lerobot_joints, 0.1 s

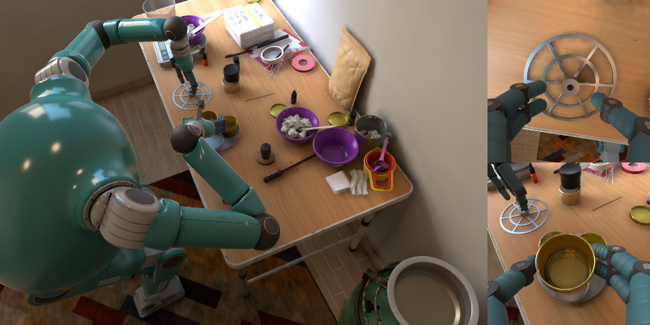R joints 81 39 -52 142 -153 87 -40, 424 59 114, 52 57 -64, 74 -67 -1, 55, tips 0 -40 145, 12 31 147, -12 33 147. L joints 63 72 -18 120 -103 105 -38, 462 292 55, 0 0 -100, -1 -100 0, 50, tips 0 34 145, 12 -33 146, -12 -33 146. Torso joints 231. Base. Camera 163 -665 1030, 25 49 -84, 85 -52 -5
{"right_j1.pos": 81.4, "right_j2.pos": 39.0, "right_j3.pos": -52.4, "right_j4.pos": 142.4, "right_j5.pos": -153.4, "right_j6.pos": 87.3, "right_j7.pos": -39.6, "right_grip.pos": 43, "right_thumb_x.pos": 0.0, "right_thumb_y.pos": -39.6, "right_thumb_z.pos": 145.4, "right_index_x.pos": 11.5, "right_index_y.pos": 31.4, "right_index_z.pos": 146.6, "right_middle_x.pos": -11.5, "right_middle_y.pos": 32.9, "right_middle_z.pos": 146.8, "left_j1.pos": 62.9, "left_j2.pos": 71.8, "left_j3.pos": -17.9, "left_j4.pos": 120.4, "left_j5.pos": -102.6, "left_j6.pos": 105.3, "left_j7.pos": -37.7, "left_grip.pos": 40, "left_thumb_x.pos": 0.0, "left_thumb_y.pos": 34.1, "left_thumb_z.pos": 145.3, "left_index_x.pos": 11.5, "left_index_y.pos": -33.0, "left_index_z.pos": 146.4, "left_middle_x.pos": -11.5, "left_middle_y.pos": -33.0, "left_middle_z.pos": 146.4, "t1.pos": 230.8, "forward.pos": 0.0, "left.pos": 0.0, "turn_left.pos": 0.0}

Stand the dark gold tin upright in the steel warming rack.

{"right_j1.pos": 77.2, "right_j2.pos": 40.1, "right_j3.pos": -55.8, "right_j4.pos": 140.4, "right_j5.pos": -158.6, "right_j6.pos": 82.6, "right_j7.pos": -41.0, "right_grip.pos": 32, "right_thumb_x.pos": 0.0, "right_thumb_y.pos": -33.9, "right_thumb_z.pos": 144.7, "right_index_x.pos": 11.5, "right_index_y.pos": 28.2, "right_index_z.pos": 145.5, "right_middle_x.pos": -11.5, "right_middle_y.pos": 28.3, "right_middle_z.pos": 145.5, "left_j1.pos": 62.9, "left_j2.pos": 71.9, "left_j3.pos": -17.9, "left_j4.pos": 120.4, "left_j5.pos": -102.6, "left_j6.pos": 105.3, "left_j7.pos": -37.7, "left_grip.pos": 40, "left_thumb_x.pos": 0.0, "left_thumb_y.pos": 34.7, "left_thumb_z.pos": 144.9, "left_index_x.pos": 11.5, "left_index_y.pos": -33.3, "left_index_z.pos": 146.5, "left_middle_x.pos": -11.5, "left_middle_y.pos": -33.3, "left_middle_z.pos": 146.5, "t1.pos": 230.8, "forward.pos": 0.0, "left.pos": 0.2, "turn_left.pos": 0.0}
